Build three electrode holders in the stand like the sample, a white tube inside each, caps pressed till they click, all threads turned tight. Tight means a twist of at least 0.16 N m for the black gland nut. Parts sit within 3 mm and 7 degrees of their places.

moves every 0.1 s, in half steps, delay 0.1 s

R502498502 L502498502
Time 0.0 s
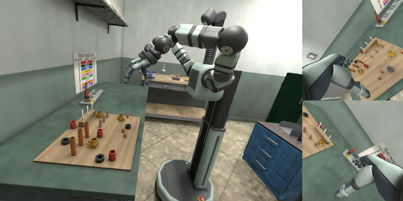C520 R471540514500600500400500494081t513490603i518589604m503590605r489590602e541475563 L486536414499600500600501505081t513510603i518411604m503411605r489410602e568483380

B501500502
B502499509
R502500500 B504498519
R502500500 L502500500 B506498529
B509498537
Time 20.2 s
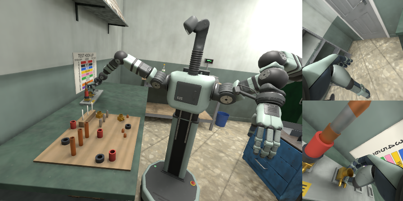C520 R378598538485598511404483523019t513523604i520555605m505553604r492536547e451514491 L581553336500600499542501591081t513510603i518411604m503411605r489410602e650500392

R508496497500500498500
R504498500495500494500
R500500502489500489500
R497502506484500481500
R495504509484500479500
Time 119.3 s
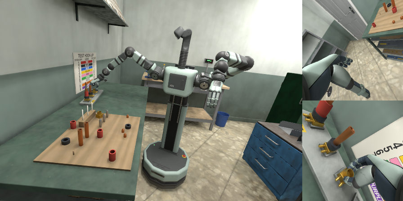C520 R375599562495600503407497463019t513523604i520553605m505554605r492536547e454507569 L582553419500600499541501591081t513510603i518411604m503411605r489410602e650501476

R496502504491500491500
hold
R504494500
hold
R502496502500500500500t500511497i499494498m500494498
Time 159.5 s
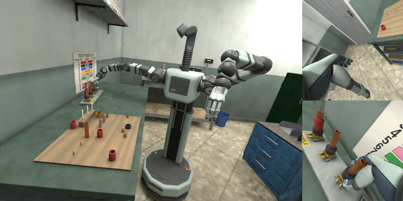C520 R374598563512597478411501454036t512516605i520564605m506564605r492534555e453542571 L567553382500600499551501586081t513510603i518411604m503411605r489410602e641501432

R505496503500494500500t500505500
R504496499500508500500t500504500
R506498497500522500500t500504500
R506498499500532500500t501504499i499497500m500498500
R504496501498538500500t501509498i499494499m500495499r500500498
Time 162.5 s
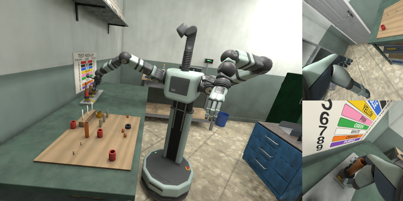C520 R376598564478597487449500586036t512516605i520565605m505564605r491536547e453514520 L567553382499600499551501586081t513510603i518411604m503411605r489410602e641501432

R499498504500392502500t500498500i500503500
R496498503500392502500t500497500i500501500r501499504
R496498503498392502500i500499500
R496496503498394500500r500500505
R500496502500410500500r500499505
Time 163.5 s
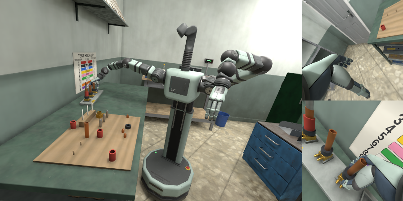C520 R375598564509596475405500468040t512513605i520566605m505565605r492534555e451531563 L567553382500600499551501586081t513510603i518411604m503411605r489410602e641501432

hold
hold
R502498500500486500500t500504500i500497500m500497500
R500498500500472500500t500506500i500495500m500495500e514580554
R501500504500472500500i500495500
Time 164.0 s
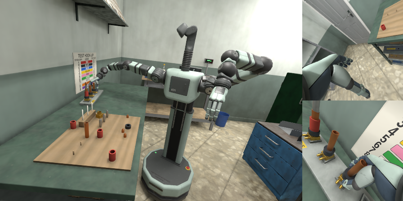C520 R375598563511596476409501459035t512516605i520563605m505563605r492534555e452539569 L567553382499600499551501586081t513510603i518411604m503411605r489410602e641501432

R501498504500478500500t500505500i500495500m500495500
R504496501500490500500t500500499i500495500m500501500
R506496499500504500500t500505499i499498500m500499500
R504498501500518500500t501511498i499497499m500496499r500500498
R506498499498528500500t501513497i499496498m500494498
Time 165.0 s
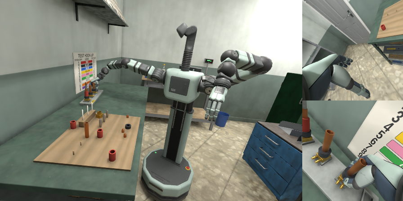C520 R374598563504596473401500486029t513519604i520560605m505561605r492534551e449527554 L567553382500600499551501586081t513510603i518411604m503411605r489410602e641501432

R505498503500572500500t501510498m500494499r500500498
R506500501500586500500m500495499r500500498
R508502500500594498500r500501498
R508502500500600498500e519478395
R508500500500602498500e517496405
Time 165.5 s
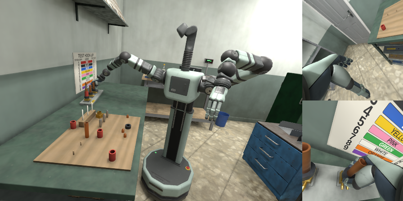C520 R375598563484596477419501559029t513518604i520560605m505561605r492535548e451515527 L567553382500600499551501586081t513510603i518411604m503411605r489410602e641501432

R506500501500604498500t501513497i499494499m500494498r500501499
R506500501500606500500t501514497m500493498
R506500499500606500500t501515497i499493499r500501499
R504500499500604498500
R504500499500584498500
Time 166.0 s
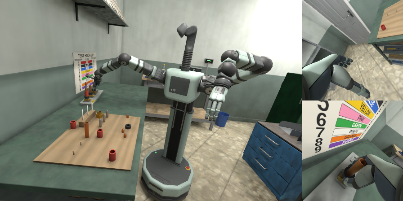C520 R375598563472596499499501600029t513519605i521559605m505561605r492536547e451521517 L567553382499600499551501586081t513510603i518411604m503411605r489410602e641501432

R504500501500546500500
hold
hold
R505500503500496498500t500512497i499495499m500495498
R504500501500492498500t500505499i500498499m500498499
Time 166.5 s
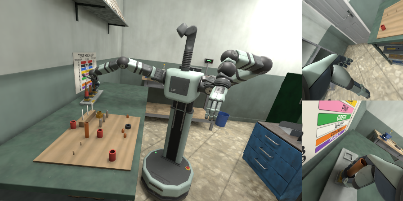C520 R375598563473596505519500598029t513518605i521559605m505561605r492536547e450525518 L567553382499600499551501586081t513510603i518411604m503411605r489410602e641501432

R504498501500480500500t500499500i500501500m500501500
R505498503500464500500
R503498506500434500500t499500500i500501500m500501500
R501496506500406500500t499500500i500501500m500501500e515464495
R501496506500394502500t499498500i500503500m500503500
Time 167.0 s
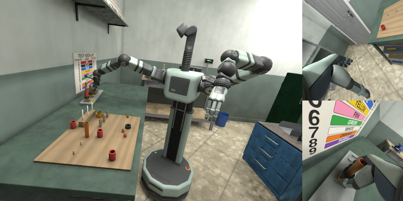C520 R375598563475596491465500594034t513516605i521562605m505562605r492536547e453518516 L567553382500600499551501586081t513510603i518411604m503411605r489410602e641501432

R501496504498394502500t499496500i500505500m500504500r500499502
R498498502498394500500i499504500m500503500r500499504
R496498503500392502500t500498500i499502500r500499504
R497496505500392502500r500499505
R496496503498396502500r500499504
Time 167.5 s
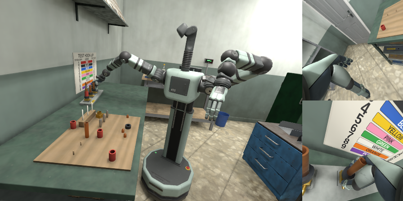C520 R375598563491596475406500535041t513512605i520566605m505566605r492535552e450517534 L567553382499600499551501586081t513510603i518411604m503411605r489410602e641501432

R500496502498410500500r500499503
R502498502498428500500t500501500e500552610
R502498500498436502500r500500501e511560612
R502496500498450502500
R504496501500474502500
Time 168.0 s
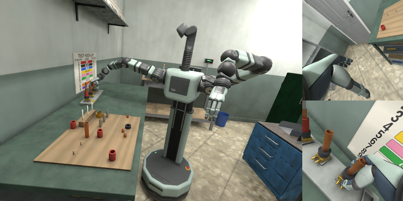C520 R375598564508596473405500469040t513513605i520566605m505566605r492534555e451531563 L567553382500600499551501586081t513510603i518411604m503411605r489410602e641501432

hold
hold
R502498500
hold
hold
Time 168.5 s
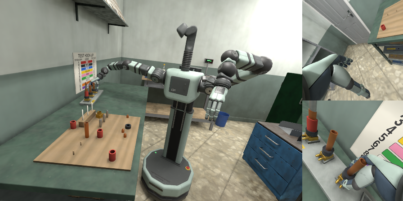C520 R375598563508596474405499468040t513513605i520566605m505566605r492534555e451533564 L567553382500600499551501586081t513510603i518411604m503411605r489410602e641501432

R502498500500486498500t500504500i500497500m500497500e511534535
R500498498500474498500t500506500i500495500m500495500
R499498504500474500500i500495500
R501498506500478500500t500505500i500495500m500495500
R504496501500488500500t499501499i500499500m501500500
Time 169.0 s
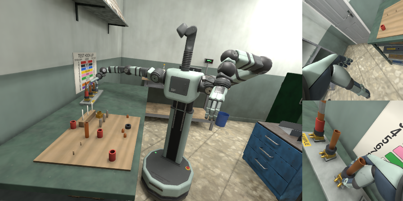C520 R374598564514596475412500452032t513517605i520562606m505561605r492534555e453547572 L567553382500600499551501586081t513510603i518411604m503411605r489410602e641501432

R506498499500502500500t500507498i499497499m500498499
R506498501502518500500t500512497i499495499m500496498r500500497
R506498499500528500500t500511498e489428472
R506498499498534498500
R504496501498538500500t502510498r500500498
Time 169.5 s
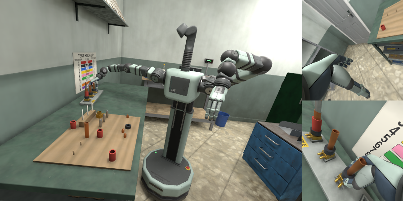C520 R374598563510596473406501467030t511519604i520561605m505562605r492534552e451535566 L567553382499600499551501586081t513510603i518411604m503411605r489410602e641501432

R504498501498538500500m500495499r500500498
R505498503498542500500t503509498r500500498
R505498503500560500500
R504500501500580500500r500500498
R508500499500592500500
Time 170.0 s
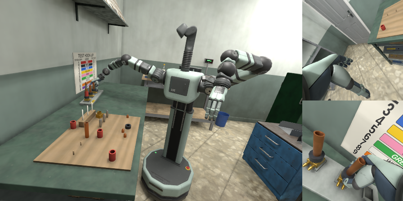C520 R374598564496596471401500516030t513518604i520560605m505560605r492534550e450518545 L567553382500600499551501586081t513510603i518411604m503411605r489410602e641501432

R508500499500600500500t502512498i499495499r500501498
R506502499500604498500t502513498m500495499
R506500499500602498500t503515497i499494499r500501499
R506500499500604498500r500501499
R504502497500606500500
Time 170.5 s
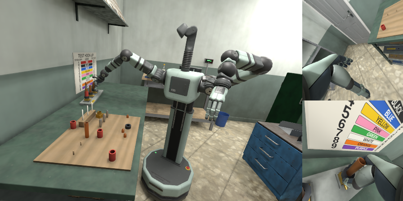C520 R375598563475596485452501588029t513519604i520561605m505560605r492535548e454513523 L567553382500600499551501586081t513510603i518411604m503411605r489410602e641501432

R502500498500606500500
R502500498498604500500
R502500500498572500500
hold
hold
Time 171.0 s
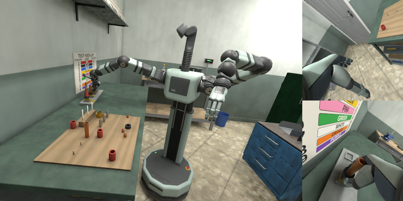C520 R375598563471596505520501598029t513519604i520561605m505560605r492536547e450524519 L567553382500600499551501586081t513510603i518411604m503411605r489410602e641501432

R503500504
Rt501512498
Rt500505499i500498499m500498499
R502500502500494500500t499500500i500501500m500501500
R502498502500484500500t500499500
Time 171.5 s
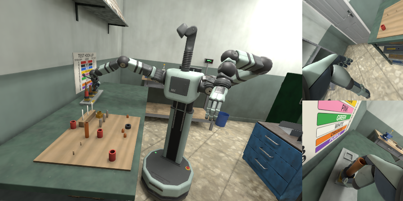C520 R375598563471596504517501599031t513517605i520561605m505561605r492536547e450523520 L567553382499600499551501586081t513510603i518411604m503411605r489410602e641501432

R502498502500470500500i500501500m500501500
R503498504502442500500i500501500m500501500
R503496504502414502500t500499500i500503500m500503500e517450505
R503496504500398502500t499497499i500504500m500504500
R503496504498394500500t499496499m500503500
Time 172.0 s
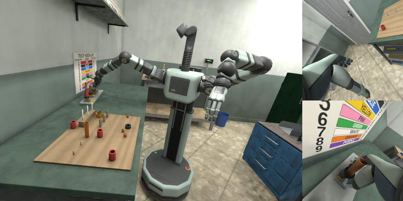C520 R375598563475596486451500587038t513515604i520565605m505565605r492536547e453513522 L567553382499600499551501586081t513510603i518411604m503411605r489410602e641501432

R501498506500394500500t499497500r500499503
R497498505500394502500r500499504e488508578
R496498503498392502500r500499504
R496498503498394502500t500501500r500499505
R498498502500412500500r500499504
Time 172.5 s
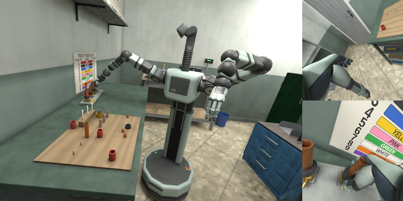C520 R375598563494596471402500520041t513512604i520566605m505565605r492534552e451516544 L567553382499600499551501586081t513510603i518411604m503411605r489410602e641501432

R502498502500432500500
R502496500500444500500r500500502
R502498500498450500500
R502498500500462500500
hold
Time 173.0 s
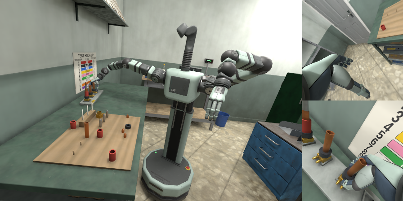C520 R375598563509596472405500470040t513513604i520566605m505565605r492534556e451533565 L567553382499600499551501586081t513510603i518411604m503411605r489410602e641501432

R502496502500496502500
R504496499
hold
hold
R500500500498486498500t500503500i500496500m500497500e511548537
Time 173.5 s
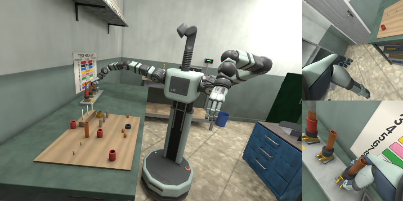C520 R375598563510596473406500467040t513513604i520566605m505565605r492534556e451534565 L567553382499600499551501586081t513510603i518411604m503411605r489410602e641501432

R498500502500472498500t500505500i500495500m500496500
R500500508500472500500i500495500m500496500
R503498506500478500500t500504500i500495500m500496500
R506496497500490500500t500499500i499499500m500496500
R506496497500504500500t500501500i499498500m501500500
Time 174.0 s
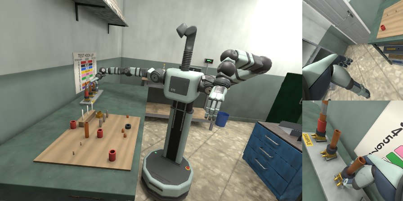C520 R374598563515595474413500451032t513516605i520561606m505561605r492534556e453549572 L567553382500600499551501586081t513510603i518411604m503411605r489410602e641501432

R504498501500518500500t501507499i499497499m500499499r500500499
R506498501500530500500t501513498i500494499m500496499r500500497e489426476
R506496501498536498500t501514497i500494499m500494499
R506494501498540498500t501512498m500495499
R504496501498540500500t502512498i499492499m499492498r500500498
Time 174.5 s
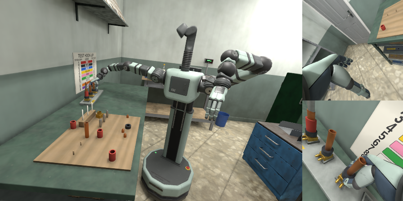C520 R374598563507595470402501479030t511519604i521560605m506561605r492534553e451531563 L567553382500600499551501586081t513510603i518411604m503411605r489410602e641501432

R503496504500548502500t503512497r500500498e495428432
R505498503500564500500t503513497r500500498
R506498501500580500500t503515497r500500498
R508500500500592500500i499494498r500500498
R508500499500598498500r500500498
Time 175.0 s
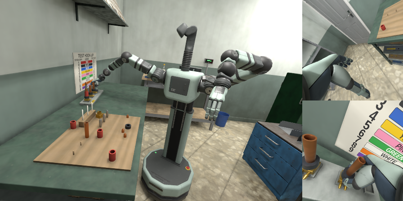C520 R374598564489595471407500537029t513518605i521559606m504559605r492534550e452513541 L567553382500600499551501586081t513510603i518411604m503411605r489410602e641501432

R506500499500602498500
R506500497500602498500
R504500497500604500500r500501499
R502500498500604500500
R502500498498606500500
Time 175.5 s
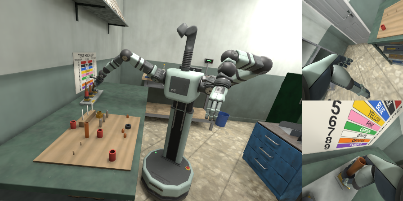C520 R375598563470595494482500598029t512518605i521559605m504559605r492535548e453514523 L567553382499600499551501586081t513510603i518411604m503411605r489410602e641501432

R501500496498600500500
R502500498498564500500r500501499
hold
R502500502498504498500
hold
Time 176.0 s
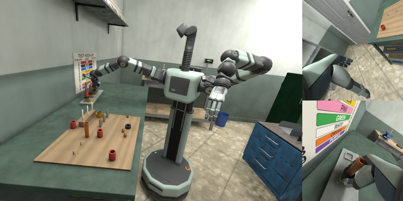C520 R375598563469595505520501598029t512518605i521560605m504560605r492536547e450523520 L567553382499600499551501586081t513510603i518411604m503411605r489410602e641501432

R500500502
hold
Rt502511498i499495499m501496499
R502498502500496500500t501504500i500498500m500498500
R502498502502492500500t500499500i500501500m499500500
R502498500502482500500m500501500
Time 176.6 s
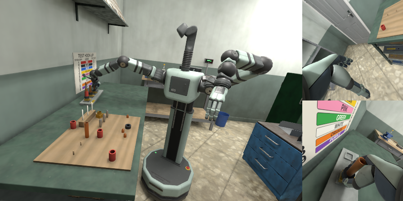C520 R375598563470595505517500599031t512517605i521560605m504560605r492536547e450523520 L567553382499600499551501586081t513510603i518411604m503411605r489410602e641501432

R502496502500466502500i500501500m500501500
R503496504500436502500t500499500i500501500m500501500e518452501
R503496506500410500500t500497500i500503500m500503500
R505496505500396500500t500495500i500504500m500505500r500499502
R503498506500394502500t500497500i499503500m501503500r500499504
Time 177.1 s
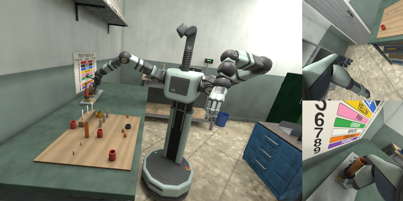C520 R375598563472595489465500594036t512514605i521563605m504563605r492536547e454512524 L567553382500600499551501586081t513510603i518411604m503411605r489410602e641501432

R499500506500396502500r500499504
R497498505500392500500t500501500m501500500r500499505
R494498503498392500500r500499504
R496498503498398500500r500499504
R501500504500416500500r500500502
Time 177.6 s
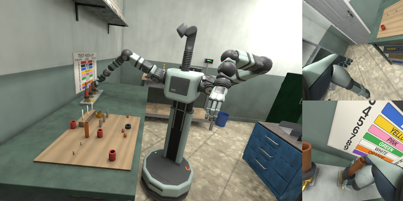C520 R374598563492595470403500525040t512513605i520565605m505565605r492534554e451516548 L567553382499600499551501586081t513510603i518411604m503411605r489410602e641501432

R502498502500438500500
R502498500500450500500
R502498500500452500500
R502498502500464502500
R503498504500482502500
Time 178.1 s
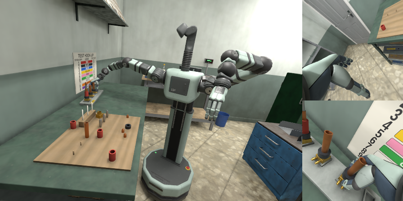C520 R375598563509595470404500472040t513513605i520565605m505565605r492534555e452533566 L567553382499600499551501586081t513510603i518411604m503411605r489410602e641501432

hold
hold
hold
R500498500500486498500t500504500i500497500m500496500e507554529
R498500500500474498500t500506500i500495500m500495500
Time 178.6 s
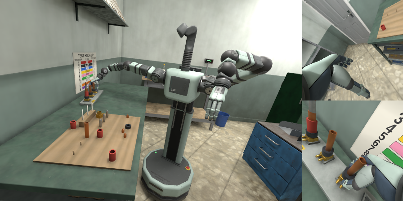C520 R374598563511595472407500463038t513514605i520565605m505564605r492534555e452539570 L567553382499600499551501586081t513510603i518411604m503411605r489410602e641501432

R499500506500474500500i500495500m500495500
R503498504498478500500t500502500i500495500m500495500
R506496499500492500500t500502499i500499500m500499500
R506496499500506500500t500508498i500498499m500498499
R504498501500520500500t500514497i499496499m500496498r500500498
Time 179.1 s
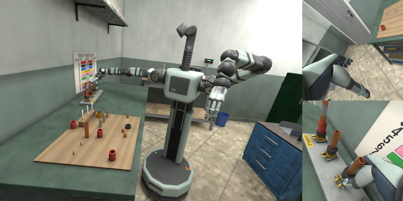C520 R374598563515595473412500452032t513516605i520560605m505561606r492534555e454548572 L567553382500600499551501586081t513510603i518411604m503411605r489410602e641501432

R504498499500530500500t501516497i499494499m500493498
R506496499498534498500i499494499r500500497
R506498501498536498500
R504498501498538500500i499494499m499492498r500500498
R504498501500546500500t503514497r500500498
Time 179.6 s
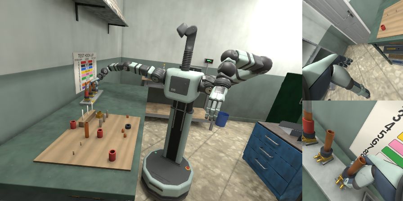C520 R374598563507595469402500478029t512519604i520560605m505561605r492534552e450530560 L567553382500600499551501586081t513510603i518411604m503411605r489410602e641500432

R504498501500560500500r500500498
R506500501500572500500
R508500500500582500500r500500498
R506502501500592498500
R506502499500596498500
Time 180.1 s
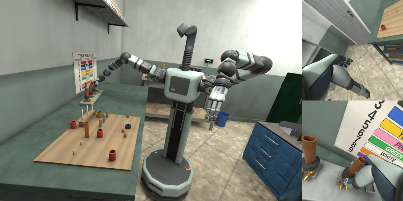C520 R375598563487594470408500538029t513518605i520560605m505560605r492534549e451514536 L567553382500600499551501586081t513510603i518411604m503411605r489410602e641500432

R506500499500600498500r500501499
R506500497500600498500
R506500497500596498500
R504500497500564500500r500501499
R504500499498528500500
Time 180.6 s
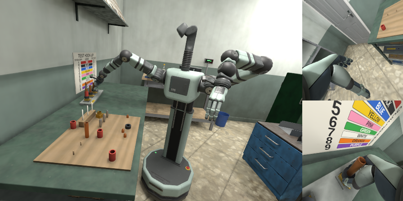C520 R375599563470595489468500595029t513518605i520560605m505560605r492535548e453514520 L567553382500600499551501586081t513510603i518411604m503411605r489410602e641500432

hold
R502500502
Rt500512497i500495499m500495498
R502498502500498500500t500505499i500498499m500498499
R504498499502492500500t500499500i500501500m500501500
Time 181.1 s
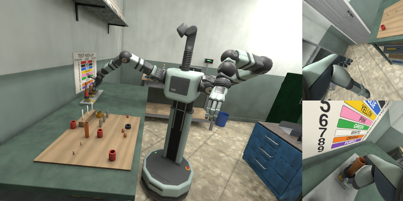C520 R375599563469595490473501596029t513518605i520560605m505560605r492536547e453515520 L567553382499600499551501586081t513510603i518411604m503411605r489410602e641500432

R504498501502482502500
R502496502500468500500t500499500i500501500m500501500
R501496504500442500500m500501500
R501496504500416500500t500498500i500502500m500503500
R501498504500404500500t499496500i499504500m500504500r500499502
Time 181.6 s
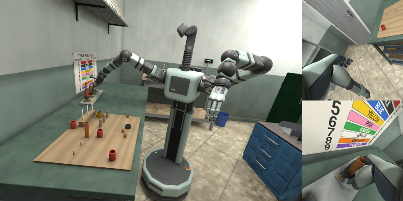C520 R375599563476595480436500577034t513516605i520563605m505563605r492536547e453511526 L567553382499600499551501586081t513510603i518411604m503411605r489410602e641500432

R499498504500398502500i499504500r500499504
R497496505500398502500i500502500r500499505
R496496503500400500500r500499505
R498498502500420500500m501500500r500499504
R500500502500444500500
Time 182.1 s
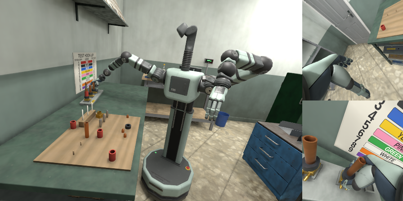C520 R374598563497595468400500508041t513512605i520566605m505566605r492534553e450521551 L567553382499600499551501586081t513510603i518411604m503411605r489410602e641500432

R502498500500456500500r500500502
R502496498498458500500t500501500
R502496500498460500500
R503498504500476500500
hold
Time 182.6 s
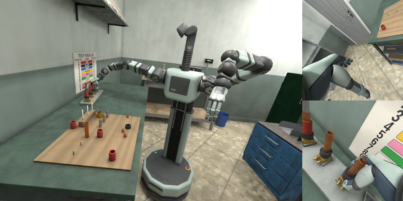C520 R374599564510595470405500468040t513513605i520566605m506566605r492534556e452538568 L567553382500600499551501586081t513510603i518411604m503411605r489410602e641501432

hold
hold
hold
R500500500500486500500t500502500i500498500m500498500
R498500502500474500500t500505500i500495500m500495500
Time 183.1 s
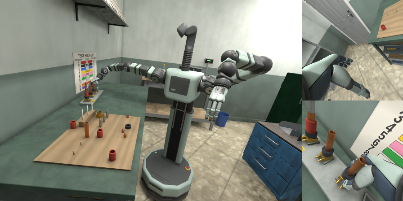C520 R374598563511595470406500467040t513513605i520566605m506566605r492534556e453542570 L567553382499600499551501586081t513510603i518411604m503411605r489410602e641501432

R500498510500474500500t500505500i500495500m500495500
R504496501500476500500t500505500i500495500m500495500
R506496497500488500500t500499500i500495500m500495500
R506496497500504500500t500501500i500499500m500499500
R504498501500518500500t501507498i500498499m500498499r500500499
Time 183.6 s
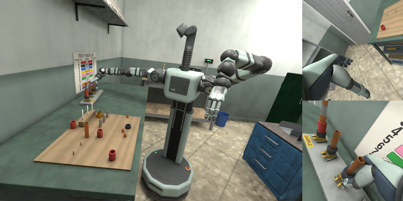C520 R374598563515595472412500452032t512515605i520560606m505560606r492534556e454549572 L567553382500600499551501586081t513510603i518411604m503411605r489410602e641501432

R505498503500526500500t501515497i500496499m500496498r500500497
R506498499500528500500t502517496i499494499m500494498
R507496497498530498500t502515497
R506496499496532499500i499493499m499493498r500500498
R502496500498534500500t504514497r500500498
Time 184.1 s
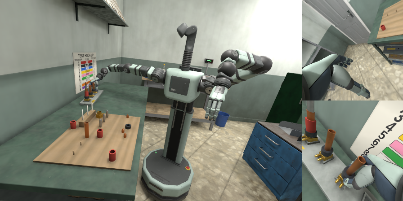C520 R374598564509594468403501476029t511519604i520560605m505560605r492534552e450535564 L567553382500600499551501586081t513510603i518411604m503411605r489410602e641501432

R502496500500542502500r500500498
R504496499500554500500r500500498
R504496499500564500500
R504498497500574500500r500500498
R506498497500588500500
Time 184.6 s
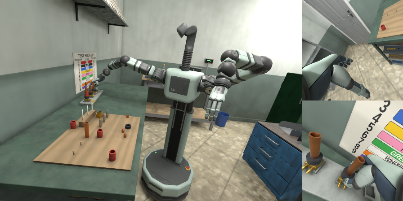C520 R374598564494594468402501520029t512518604i520560605m505559605r492534550e449520539 L567553382500600499551501586081t513510603i518411604m503411605r489410602e641500432

R505498495500594500500
R503496495500598500500i499493498r500501499
R503496493500598500500
R503498493500596500500
R503496495500570502500r499501499
